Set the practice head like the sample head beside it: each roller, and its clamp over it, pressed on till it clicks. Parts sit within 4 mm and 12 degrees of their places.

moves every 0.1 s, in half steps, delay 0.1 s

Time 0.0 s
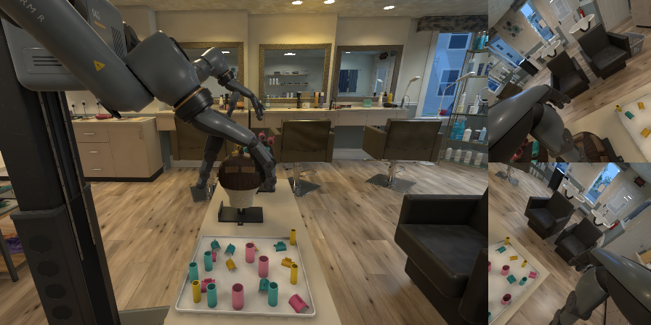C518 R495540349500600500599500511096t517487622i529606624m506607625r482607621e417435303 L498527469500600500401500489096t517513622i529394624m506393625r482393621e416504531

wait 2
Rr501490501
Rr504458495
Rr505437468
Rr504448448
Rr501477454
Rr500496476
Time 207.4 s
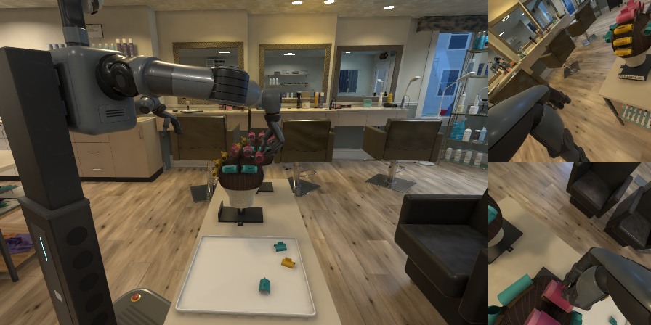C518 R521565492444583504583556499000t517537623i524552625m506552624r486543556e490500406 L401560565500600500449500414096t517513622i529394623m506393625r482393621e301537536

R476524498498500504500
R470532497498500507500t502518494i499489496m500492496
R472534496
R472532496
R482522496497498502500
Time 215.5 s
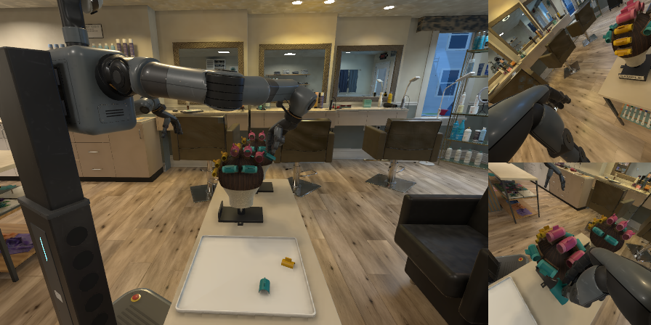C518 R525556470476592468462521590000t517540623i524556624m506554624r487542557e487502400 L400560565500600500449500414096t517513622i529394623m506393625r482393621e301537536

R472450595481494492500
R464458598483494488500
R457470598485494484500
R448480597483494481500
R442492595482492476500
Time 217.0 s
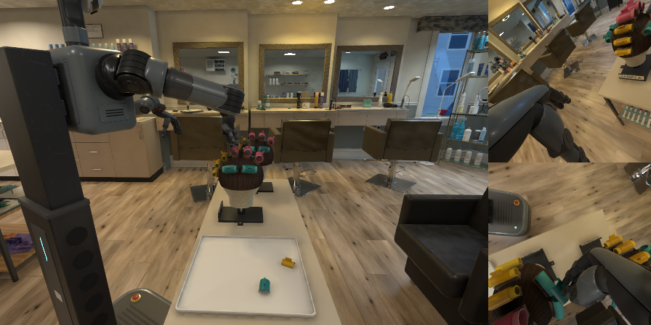C518 R485564525544558431485580558000t517540623i524556624m506554624r487542557e487511457 L400560565500600500449500414096t517513622i529394623m506393625r482393621e301537536

R487548487498496491500
R497528490
hold
hold
hold
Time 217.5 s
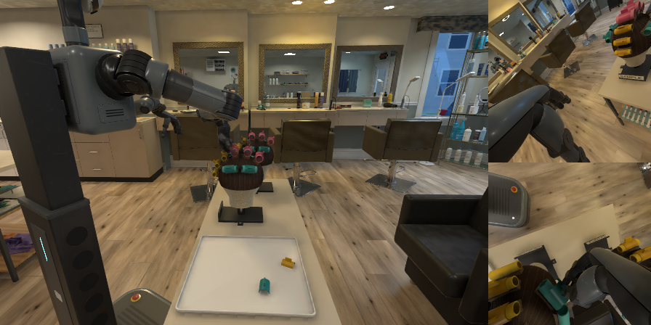C518 R483572523549554431489582556000t517540623i524556624m506554624r487542557e485515458 L401560565500600500449500414096t517513622i529394623m506393625r482393621e301537536

R501502492493500500500
R503506485488500501500
R504510482491500502500
R505512481
R507512480
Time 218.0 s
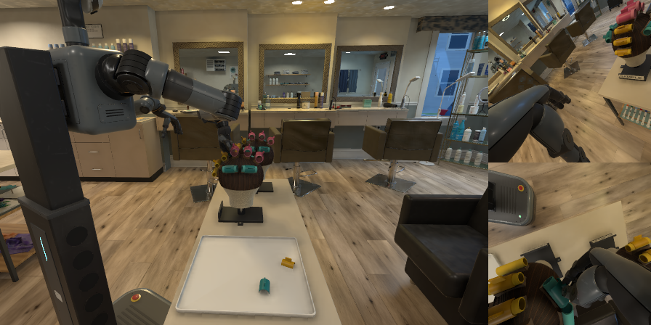C518 R483574520548550428488585551000t517540623i524556624m506554624r487542557e485516458 L400560565500600500449500414096t517513622i529394623m506393625r482393621e301537536

R507510477499502498500
R509514473496502501500
R513520465494502502500
R514518462 L505498494
R513516465
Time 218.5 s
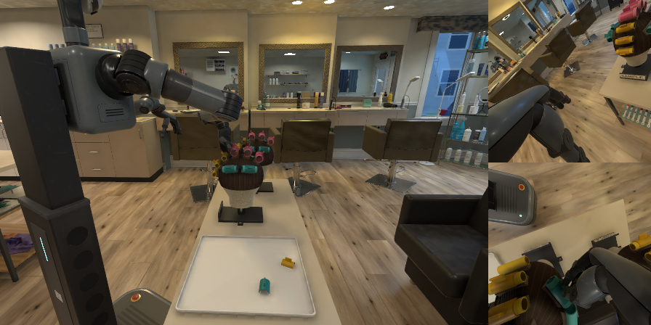C518 R484575518548550428488585551000t516539623i524555624m506553624r487542557e486516455 L399561566500600499449500414096t517513622i529394623m506393625r482393621e300537536

R509510478497502500500 L508496491
R504502489
R502498499500500500500
R498496504500498500500
R498496504 L499498498
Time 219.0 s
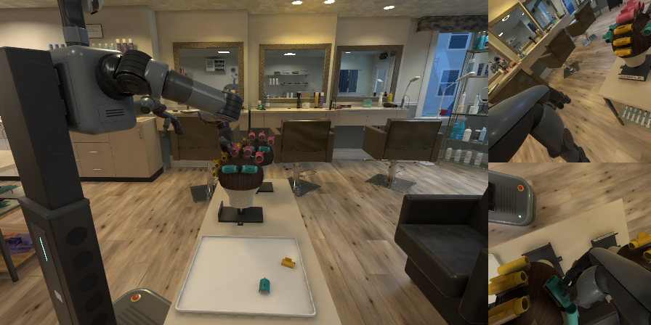C518 R484574518548550428489585552000t517540623i524556624m506554624r487542557e485516456 L401560565500600500448500414096t517513622i529394623m506393625r482393621e301537537

R498496504 L496498501
R496496505
L496500501
Rt501513495i499493497m500493496
Rt500505499i500498499m500498499
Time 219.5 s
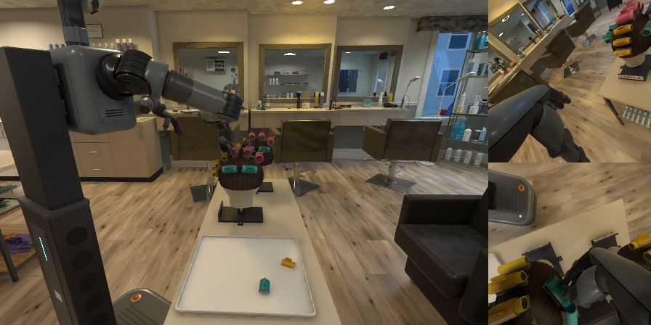C518 R484574518548550428489585551000t517540623i524556624m506554624r487542557e485516456 L401560565500600500448500414096t517513622i529394623m506393625r482393621e301537536

Rt500499500i500501500m500501500
R493488523t500499500i500501500m500501500
R489472538503500500500t500499500i500502500m500502500 L500500500
R499446528512504503500t500497500i500503500m500504500r500500501
R515422506525510506500t500491500i501509500m500510500r500499505e527466467
